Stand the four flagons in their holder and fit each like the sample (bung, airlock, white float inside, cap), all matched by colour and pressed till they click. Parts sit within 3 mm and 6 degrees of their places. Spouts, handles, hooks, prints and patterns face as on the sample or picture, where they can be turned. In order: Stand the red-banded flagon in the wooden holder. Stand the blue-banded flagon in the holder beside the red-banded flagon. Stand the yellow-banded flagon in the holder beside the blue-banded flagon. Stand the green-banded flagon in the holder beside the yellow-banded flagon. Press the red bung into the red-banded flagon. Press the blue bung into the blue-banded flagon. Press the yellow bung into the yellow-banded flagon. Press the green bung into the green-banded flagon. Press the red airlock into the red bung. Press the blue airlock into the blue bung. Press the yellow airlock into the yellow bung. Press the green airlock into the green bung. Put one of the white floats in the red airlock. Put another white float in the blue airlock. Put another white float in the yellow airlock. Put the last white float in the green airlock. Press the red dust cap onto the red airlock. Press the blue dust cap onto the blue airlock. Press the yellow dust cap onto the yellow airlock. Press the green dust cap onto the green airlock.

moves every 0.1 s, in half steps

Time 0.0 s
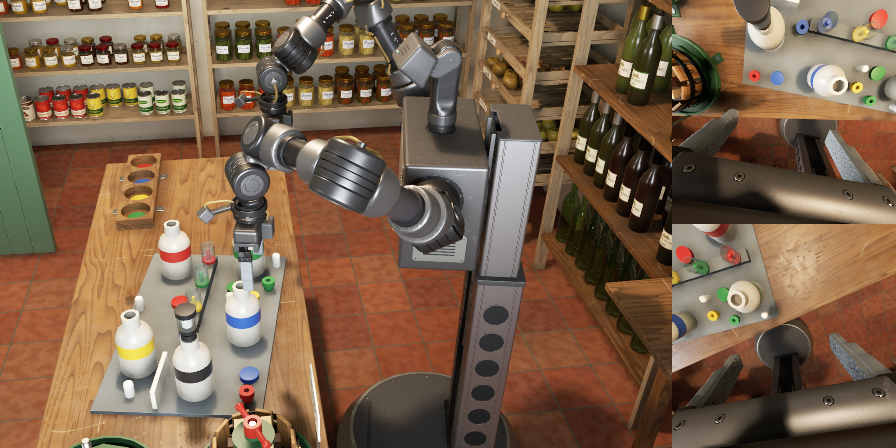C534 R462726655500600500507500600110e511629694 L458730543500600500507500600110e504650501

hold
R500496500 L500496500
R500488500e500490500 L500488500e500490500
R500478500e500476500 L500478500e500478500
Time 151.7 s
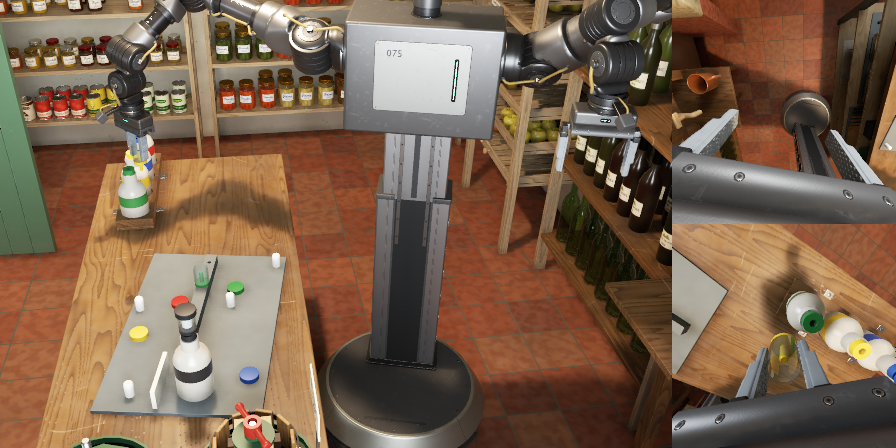C534 R364745693500600500423500563035e408638716 L622678555500600500401500515110e668598596

R456476594
R459478588500502500500
R459478584
R461488577
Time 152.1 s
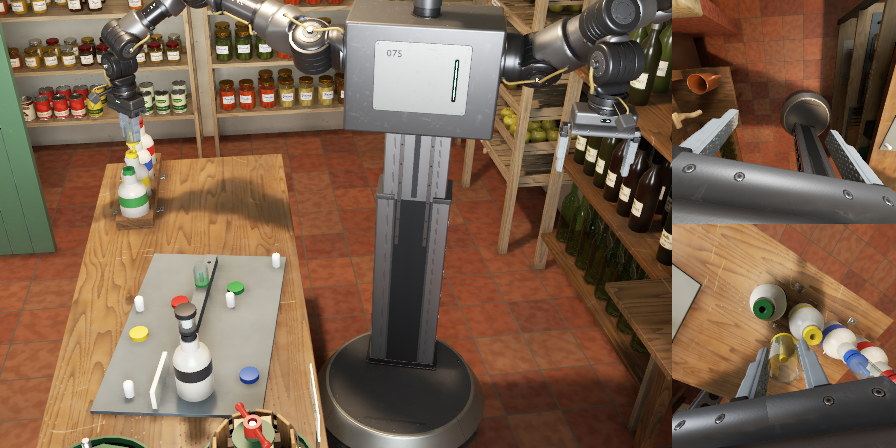C534 R356741711500600500423500564035e409636717 L622678555500600500401500515110e668598596

R467504569
R476516551
R484520535
R491512518
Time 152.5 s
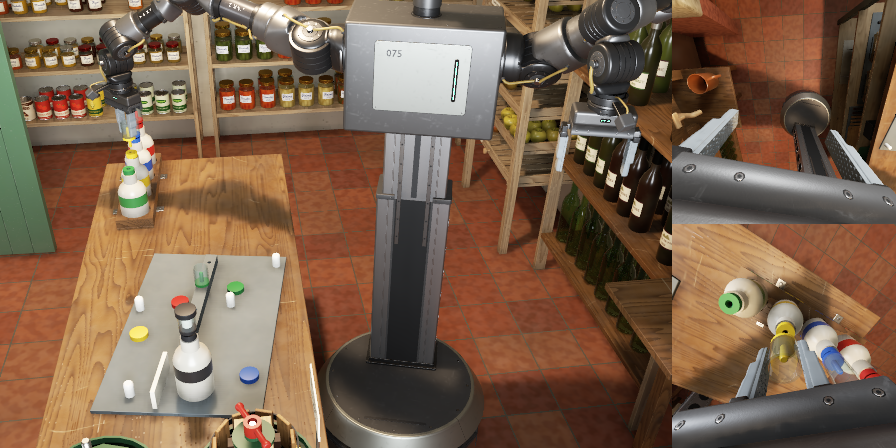C534 R351744721500600500423500564035e407640716 L621678555500600500401500515110e668598596

R497504505
hold
hold
hold
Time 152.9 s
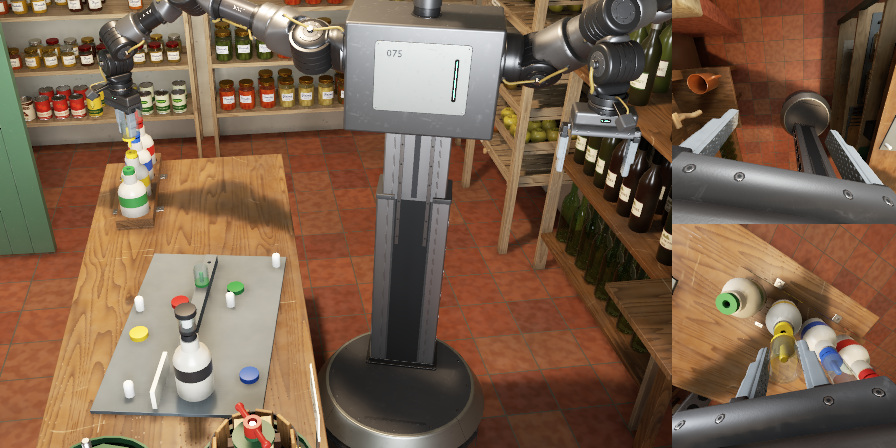C534 R351744721500600500423500564035e407641716 L622678554500600500401500515110e668598596

R501512497
R501522497
R499524498
R498520501
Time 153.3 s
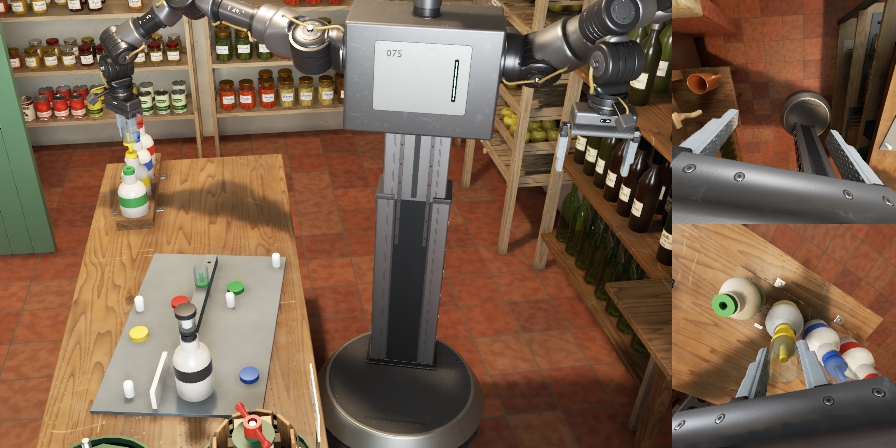C534 R351748721500600500423500564035e406643715 L621678555500600500401500515110e668598596

R500520500
R502522499
R502524499
R499522498
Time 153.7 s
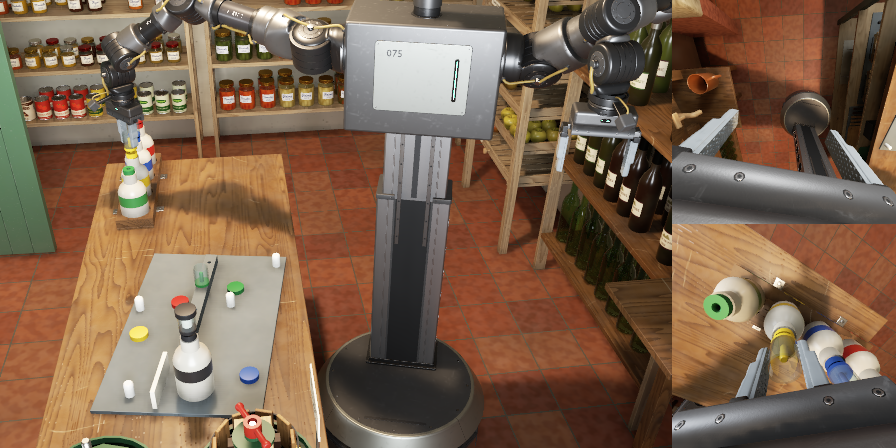C534 R351752721500600500423500564035e405647715 L622678555500600500401500515110e668598596

R499522498
R500520500
R500528500
R500534500
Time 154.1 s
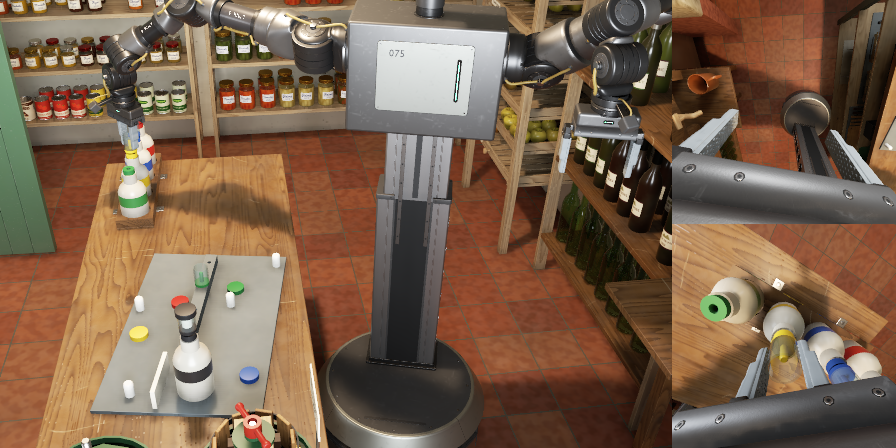C534 R351753721498600500423499564035e405649715 L623679554499600500401499515110e668598596

R499534498
hold
hold
R499518498
R499504498501500497515
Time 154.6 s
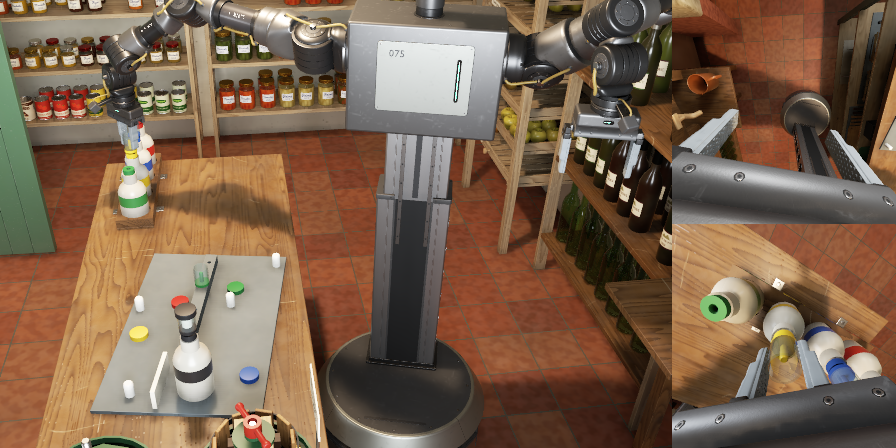C534 R351753721499600500423499564035e405649715 L623679554500600500401500515110e668598596

R499502498
hold
R502500499
R504492499500500500500
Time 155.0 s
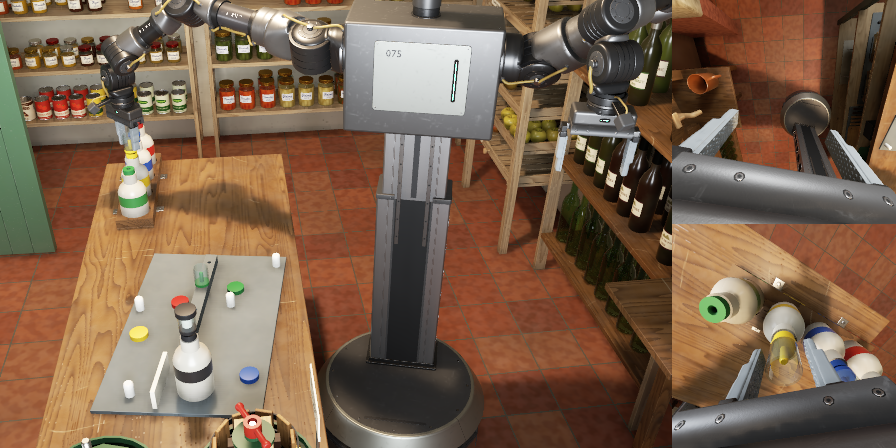C534 R351753721500600500423500564050e405648715 L621678554500600500401500515110e668598596

R502472499
R502452499
R508436487
R520432469
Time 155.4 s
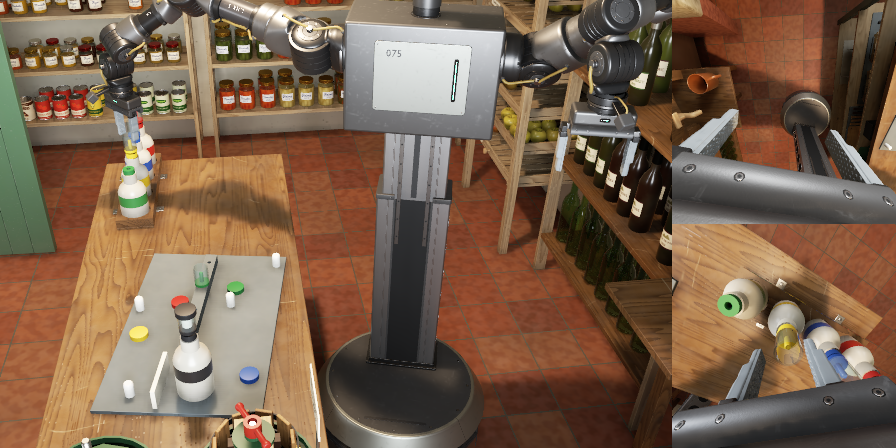C534 R352743719500600500423500564050e407641716 L621678555500600500401500515110e668598596

R536446441
R550470419500500500504
R549512417
R543546424
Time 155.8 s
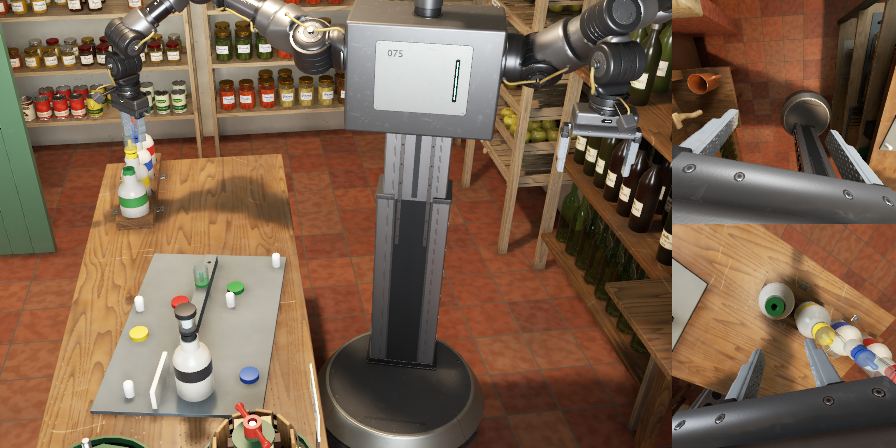C534 R362740704499600501423499564054e411634719 L622679554500600500401500515110e668598596

R542556422
R548548414
R555536407
R561530401
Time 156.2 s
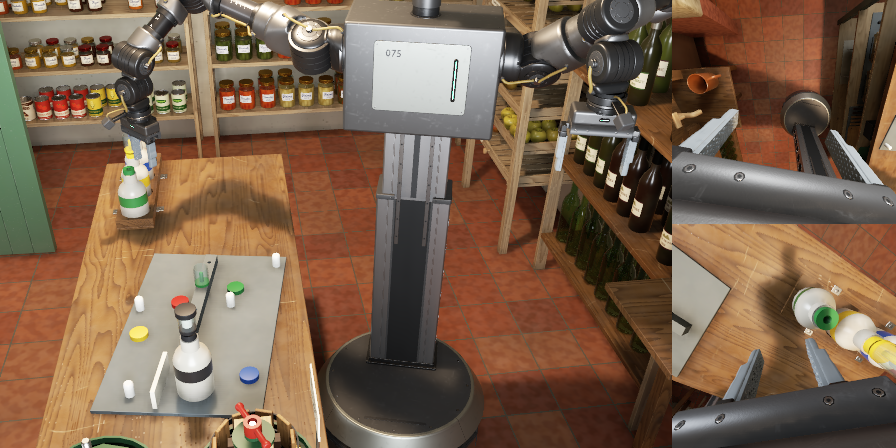C534 R371750686500600500423499564054e408639717 L621678555500600500401500515110e668598596

R562528399500498500500
R559528400
R557530402
R555532403e468540451
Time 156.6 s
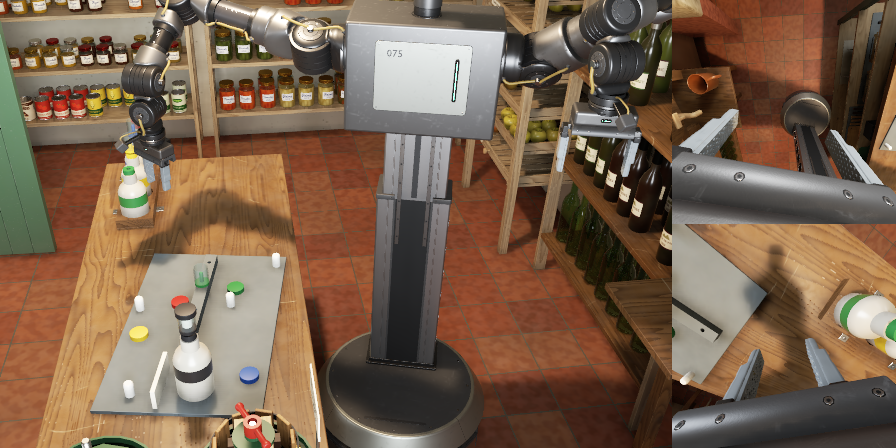C534 R384756666500600501423499564054e402644708 L622678554500600500401500515110e668598596

R559532400
R559530400
R561530401
R559528400500498500500
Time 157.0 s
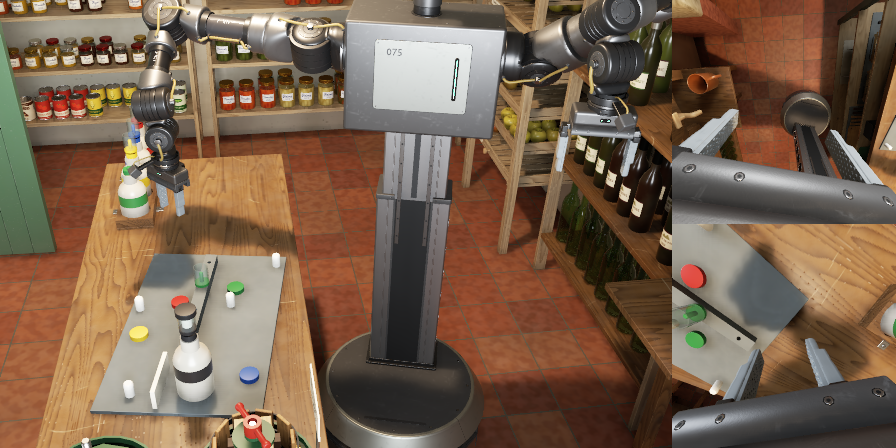C534 R396762645500600501423499564054e395652694 L622678555500600500401500515110e668598596

R557530400
R557530400
R557530402
R558528404
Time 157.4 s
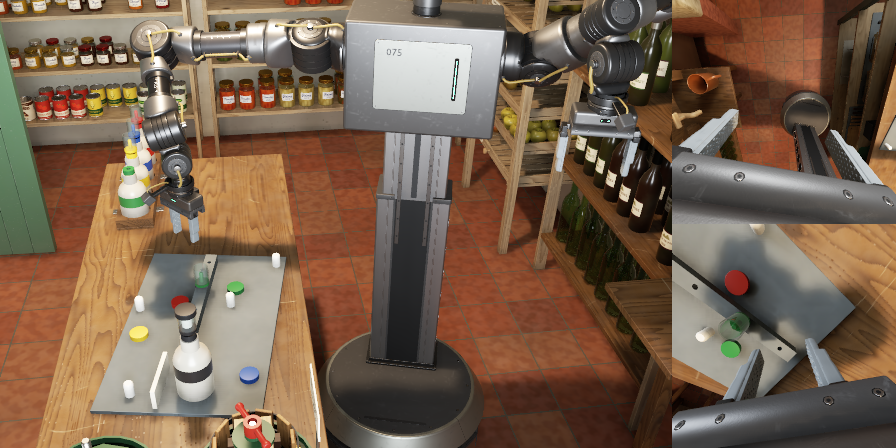C534 R407768625500600501422499563054e391662673 L621678555500600500401500515110e668598596

R552526412
R544522425
R531522446
R523522466
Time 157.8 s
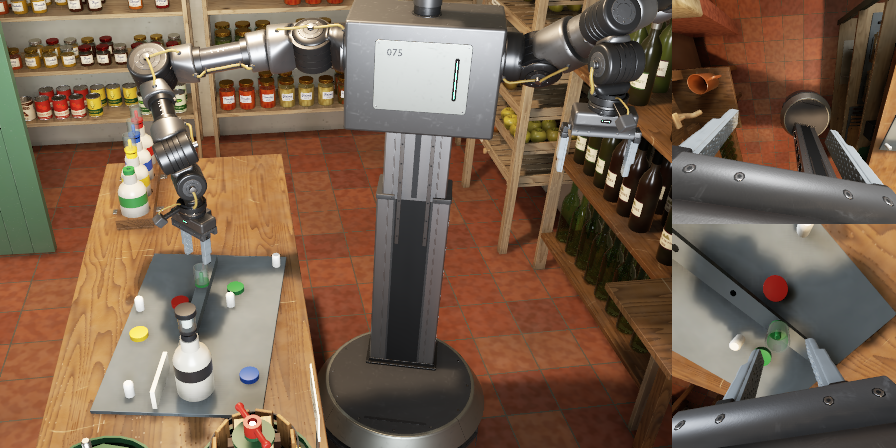C534 R416773611500600501422499563054e392670656 L622679554500600500401500515110e668598596

R510514484
R503504495
hold
hold
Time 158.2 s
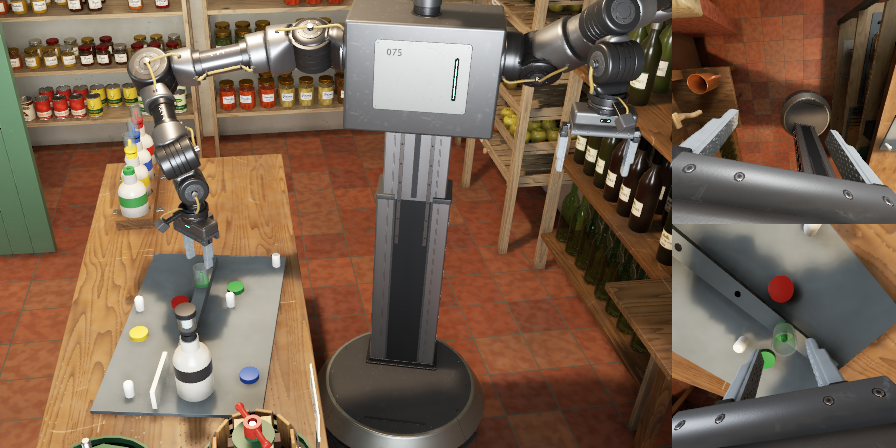C534 R416774609500600501422499563054e392671653 L622678555500600500401500515110e668598596

hold
R500520500
R498540501
R499552503
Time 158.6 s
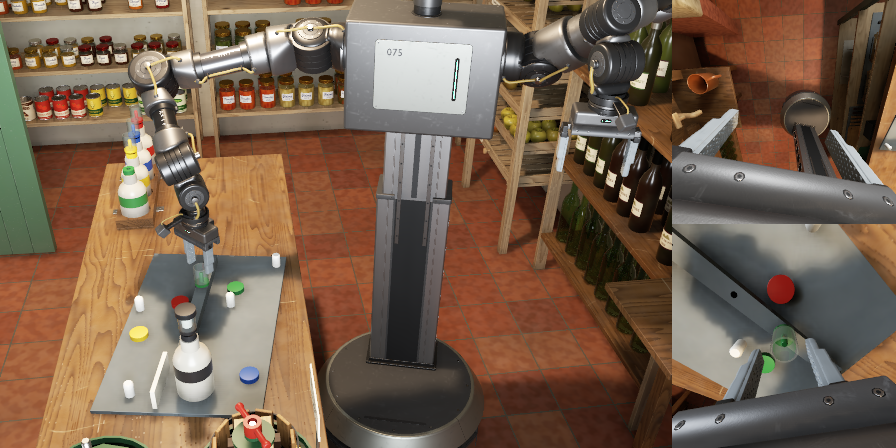C534 R416778609500600501422499563054e393673652 L622678555500600500401500515110e668598596

R498550501
R501540502
R501526502
R502512499
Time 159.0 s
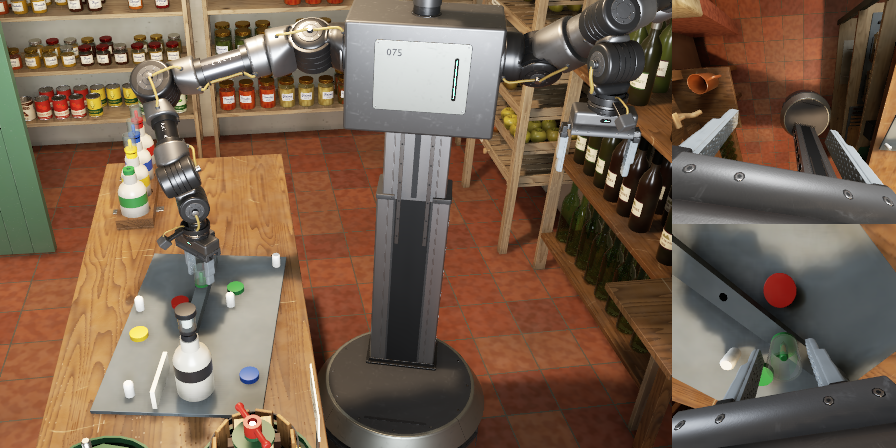C534 R416787610500600501422499563054e394677650 L622678554500600500401500515110e668598596

R500504500
hold
R500500500500500500468
hold
R501500502
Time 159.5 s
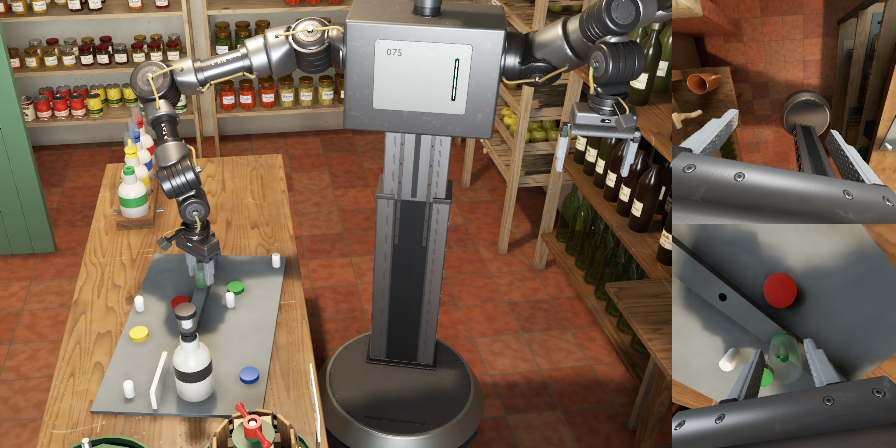C534 R416787609500600501422499563042e394677650 L622678554500600500401500515110e668598596

hold
hold
hold
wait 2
R500476500
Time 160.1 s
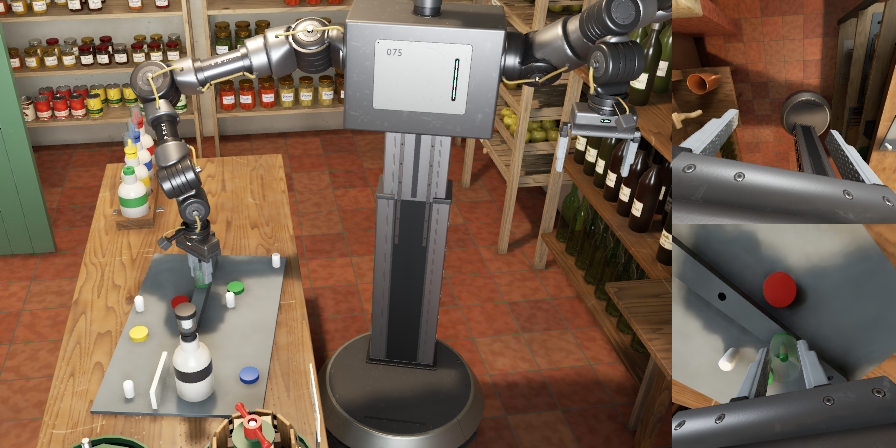C534 R416787610500600501422499563035e394677650 L622678554500600500401500515110e668598596

R497454503
R487440519
R472440538500500500500
R458448561
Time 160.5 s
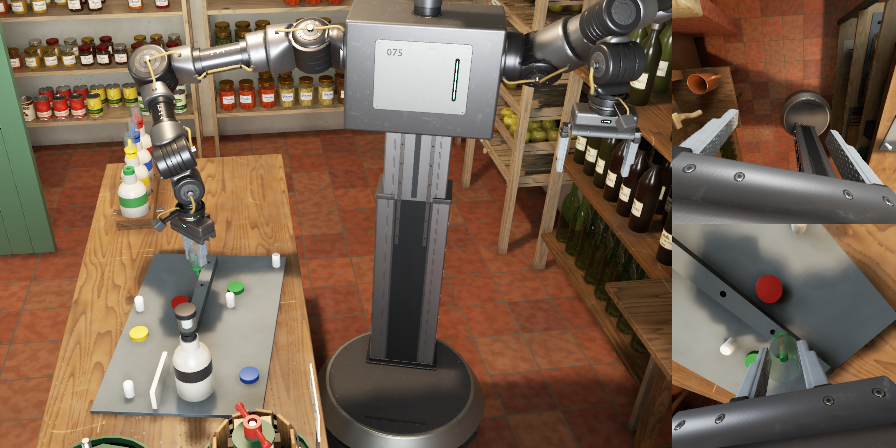C534 R413775615500600500422500563035e392671657 L622679554500600500401500515110e668598596

R446458576
R440464584
R437462587e506452599
R439462586500498500500e508454600
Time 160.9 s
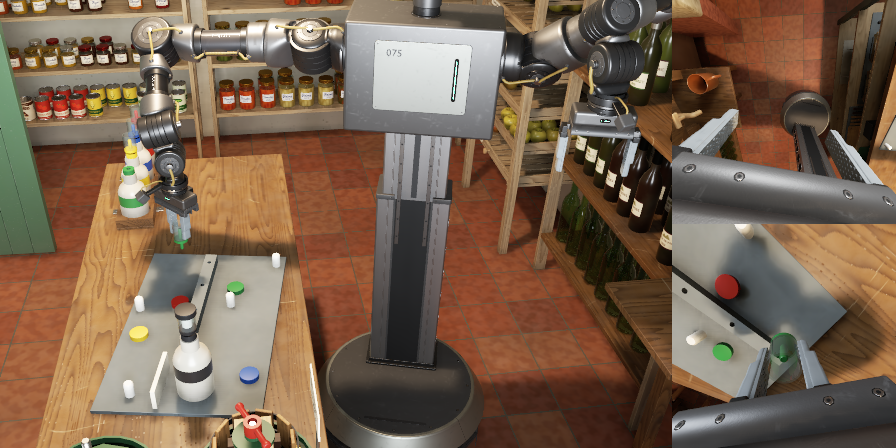C534 R400767632500600500422500563035e391661676 L621679554500600500401500515110e668598596

R441462586e515460596
R441462586e521458586
R439464586e524462576
R439464586
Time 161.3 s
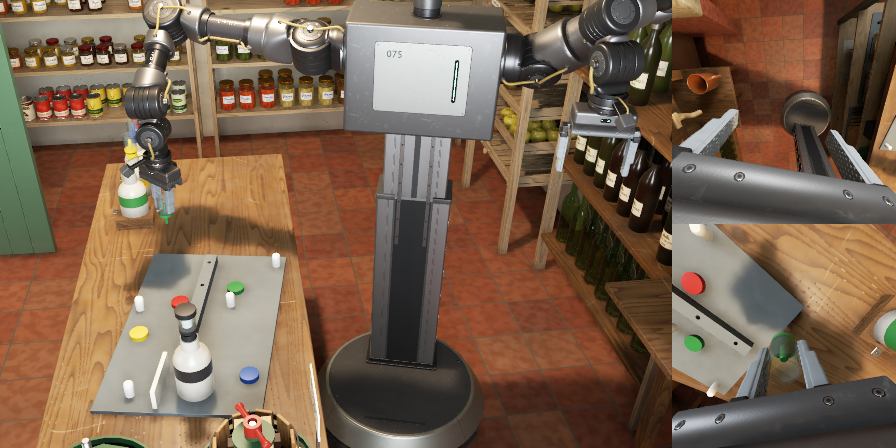C534 R389761647500600500422500562035e395652694 L622678555500600500401500515110e668598596

R439462586
R438460584
R439462586
R441462586
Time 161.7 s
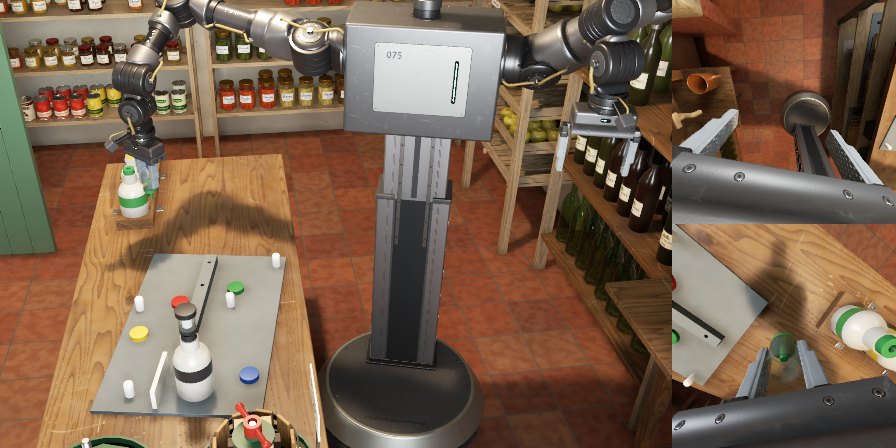C534 R375752667500600500422500562035e401645706 L622678555500600500401500515110e667598597

R440462584e522476535
R446458576e520478529
R451456566e518478524
R458462559
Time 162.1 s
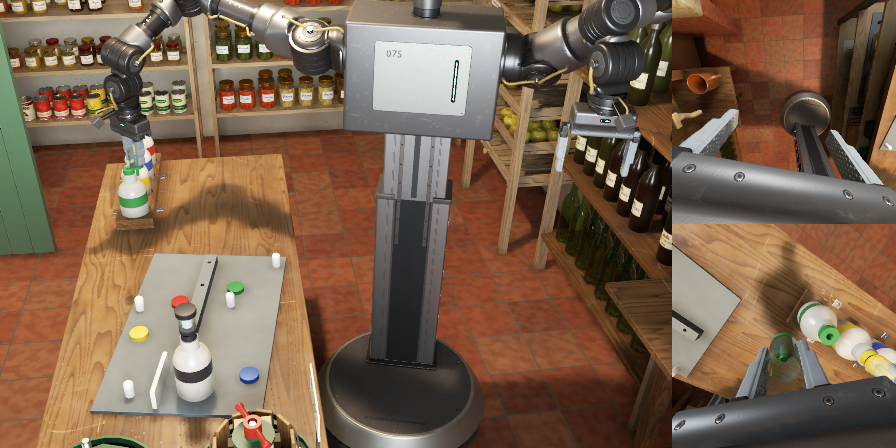C534 R365743682500600500422500562035e405640713 L622678555500600500401500515110e668598596

R462472554
R461490556
R459506555
R466516544
